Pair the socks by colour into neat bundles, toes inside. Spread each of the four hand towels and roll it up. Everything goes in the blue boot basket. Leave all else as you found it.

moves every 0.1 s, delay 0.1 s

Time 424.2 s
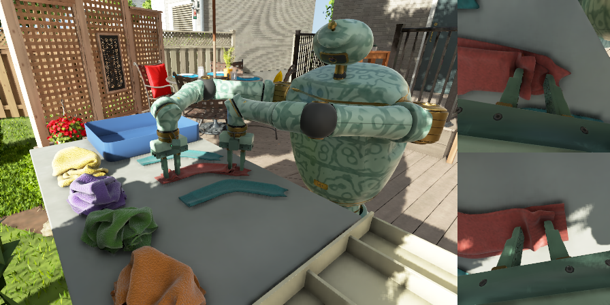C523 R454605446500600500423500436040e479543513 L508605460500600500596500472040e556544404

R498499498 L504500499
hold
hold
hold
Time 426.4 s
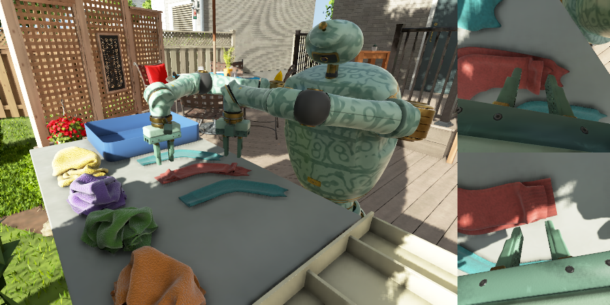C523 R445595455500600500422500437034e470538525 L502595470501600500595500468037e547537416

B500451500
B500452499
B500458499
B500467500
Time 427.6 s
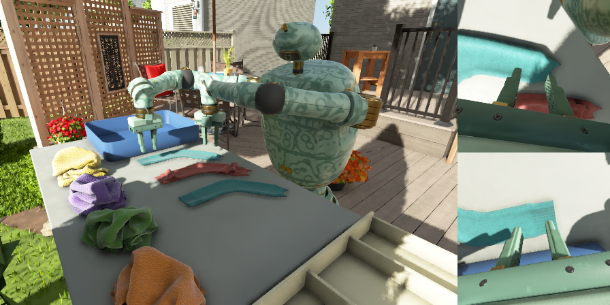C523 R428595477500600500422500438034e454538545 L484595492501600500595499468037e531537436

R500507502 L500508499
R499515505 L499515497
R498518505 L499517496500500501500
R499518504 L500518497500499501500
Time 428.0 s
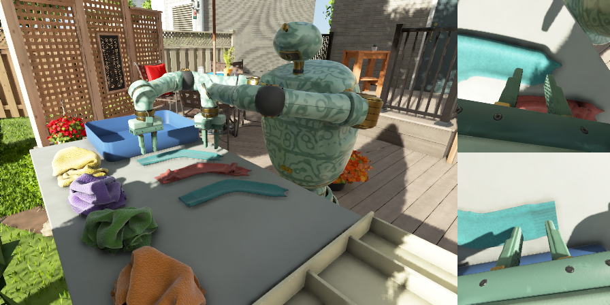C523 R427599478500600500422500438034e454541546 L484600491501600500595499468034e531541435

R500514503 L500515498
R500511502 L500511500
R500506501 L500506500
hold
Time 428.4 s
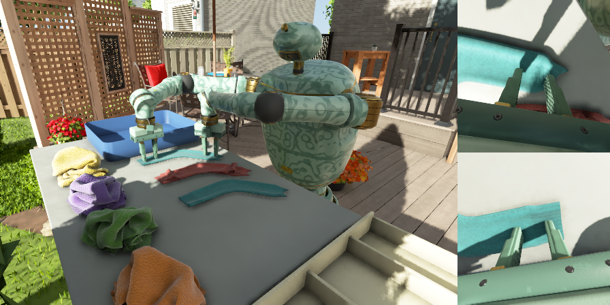C523 R427605479500600500422500438034e454544547 L484606491500600500595500469034e531544434

R501499500501500500497
hold
R501499500500500500500
hold
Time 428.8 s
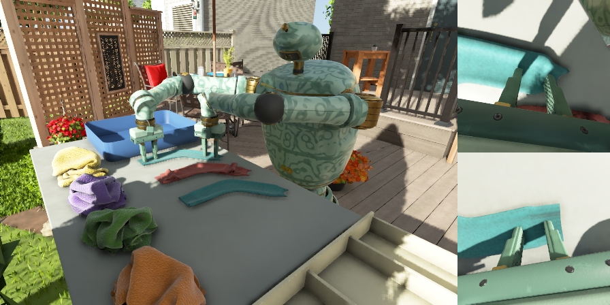C523 R427605479500600500422500438031e454544546 L484606490500600500595500469034e531544434

hold
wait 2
R500500500 L501500500
R500501500 L501501500
R501502500 L501502501
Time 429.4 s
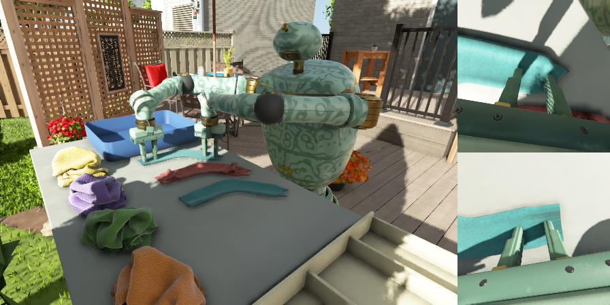C523 R427606479500600500422500438031e454544546 L484607490500600500595500469034e531544434

R501502500 L500502501
R500502501 L500502500500500500497
L501502500
L501502500
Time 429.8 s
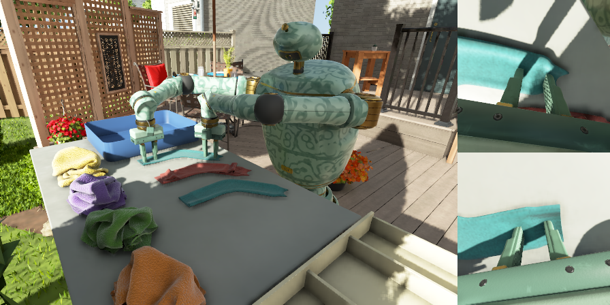C523 R427606479500600500422500438031e454544546 L484607491500600500595500469031e531545434

L500502500
hold
hold
L500502500500500500503
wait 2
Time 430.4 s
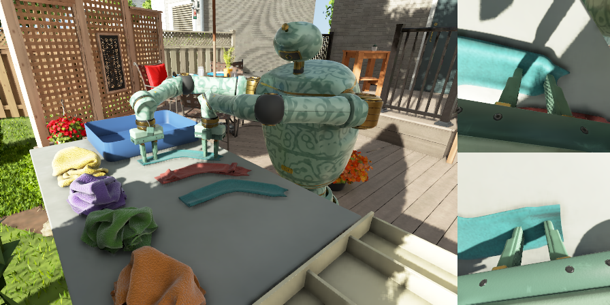C523 R427606479500600500422500438031e454544546 L484607491499600500595501469034e531545434

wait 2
R501502501500500500497 L500502500500500500494
R502502501 L499502500
R502502502500500500495 L498502501500500500496
R502502502 L498502501
R502502502501500500495 L498501501499500499495
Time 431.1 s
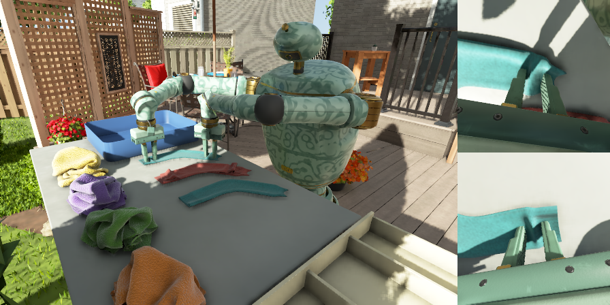C523 R428606480499600499422499438024e454544547 L483607491499600500595501469024e531545435

R503502502 L498502501
R503502502500500499496 L498502501500500500496
R503502502 L498502501
R502503502500500500495 L497502501500500500495
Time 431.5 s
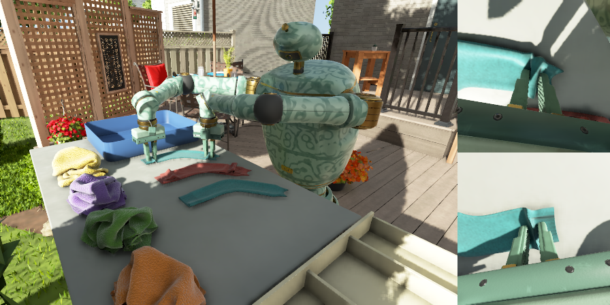C523 R428606480500600500422500438015e454544548 L482607491500600500595500469015e530545436

R503502503 L497501501
R503502503501500500497 L498502501500500500497
L498502501
R502503502500500499497 L498501501
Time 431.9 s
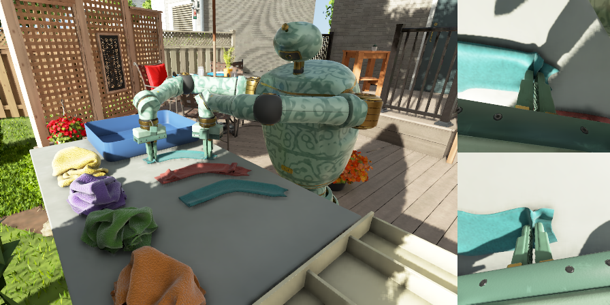C523 R429606481499600500422499438006e454544549 L481607491500600500595500469004e530545437

hold
R501502501
L500502500
hold
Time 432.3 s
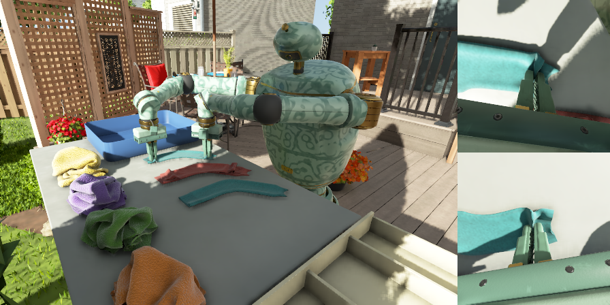C523 R430606481500600500422500438004e454544549 L481607492500600500595500469004e530545437

hold
hold
R501503501
hold
hold
R501502501
hold
hold
hold
L500501500
hold
R501503501 L500502500
hold
hold
R500502501
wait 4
R501503501
hold
hold
hold
R500502501
hold
hold
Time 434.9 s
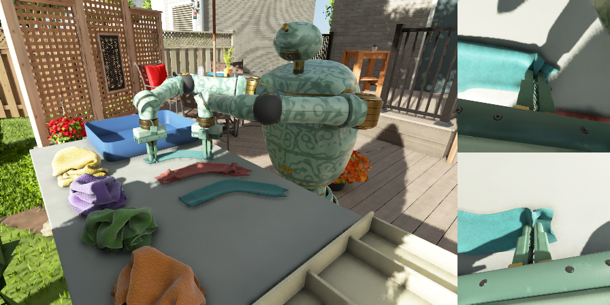C523 R430606481500600499422500438004e454544549 L481607492500600500595500469004e530545437

hold
hold
hold
R501503500
hold
R501502501
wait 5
R500503500
hold
hold
R501502501
hold
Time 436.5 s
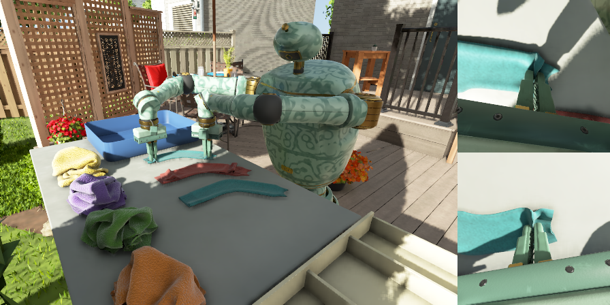C523 R430606481500600500422500438004e454544549 L481607492500600500595500469004e530545437

hold
hold
R500503500
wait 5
R501493500 L501492500
R502483499 L502482499
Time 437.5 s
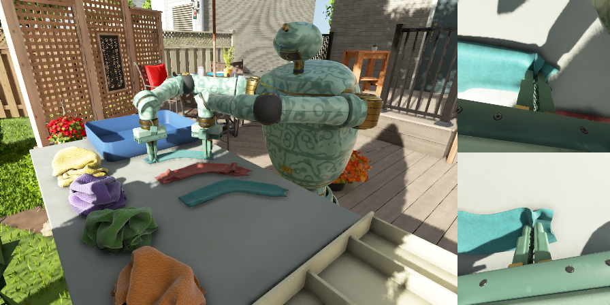C523 R430606481500600500422500438004e454544549 L481607492500600500595500469004e530544437

R503476498 L502477498
R504475496 L504476497
R507475491 L507475492
R510475487 L511475487
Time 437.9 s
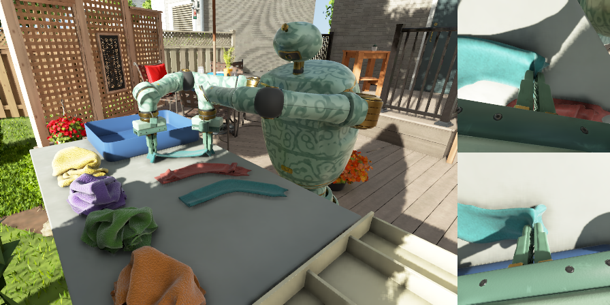C523 R431596480500600500422500438004e454538548 L482597490500600500595500469004e532537434

R513474484 L513474485
R514476483 L514476484500501500500
R517485479 L518485479
R521495473 L522495474
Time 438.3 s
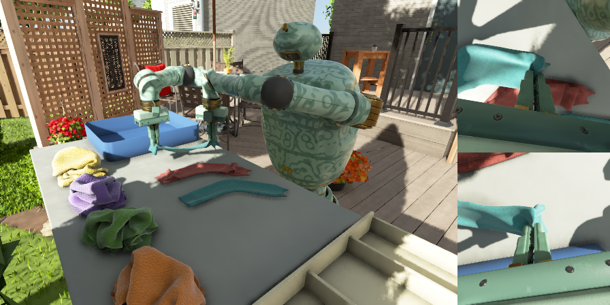C523 R436586473500600500422500438004e456533541 L488587483499600500595501468004e536530425

R524500470 L524500471e517498466
R524500470 L525501470e518500467
R524500471 L525500471e521497468
R524500471 L525500471e524490471
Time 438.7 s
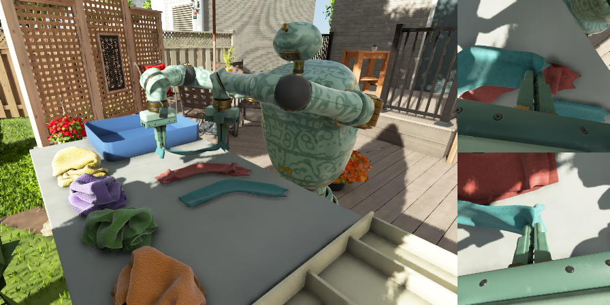C523 R446585460500600500422500438004e457533530 L498586470499600500595501468004e545529410

R523499471 L524500471
R523499470 L524500471
R524500470 L524500471
R524500471 L525501470
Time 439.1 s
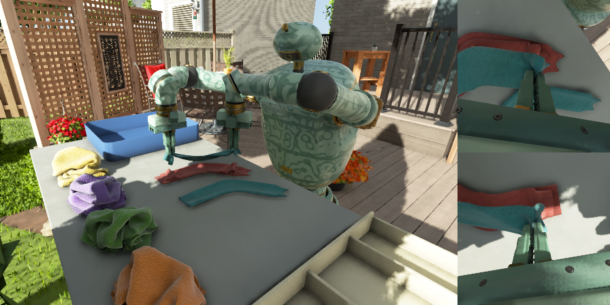C523 R457585447500600501422501438004e462533517 L508586457499600500595501468004e556526398

R524499471 L525501471
R523499471 L524500471
R523500471 L524500471e531506478
R523500472 L523501472
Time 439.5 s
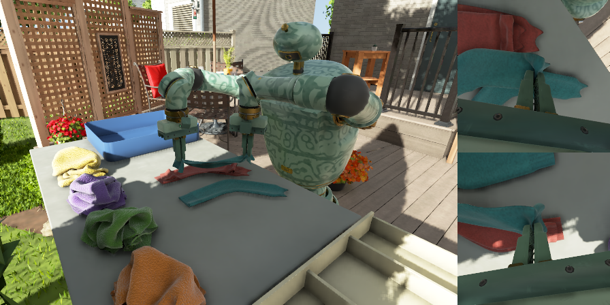C523 R467585434500600501422501438004e469534504 L518586444499600500595501468004e569528388

R519504478 L520505478
R515509485 L516509485
R513511488 L513511489
R513511489 L513511489
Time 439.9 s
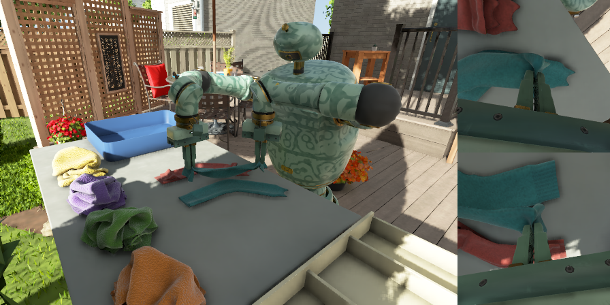C523 R475588425501600501422501438004e475536496 L526589435500600500595500468004e579531382

R514510488 L514511489
R512510489 L513510490
R507506494 L508506494
hold
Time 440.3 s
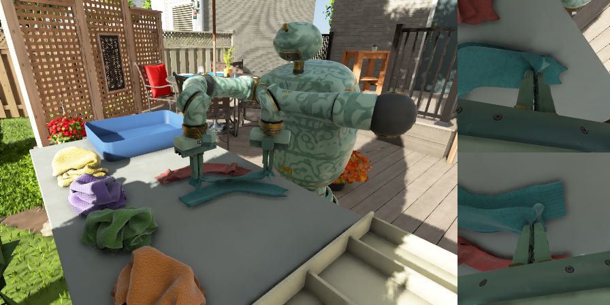C523 R480593419501600501422501437004e478539492 L531594430500600500595500468004e585535379

hold
L500499500
hold
hold
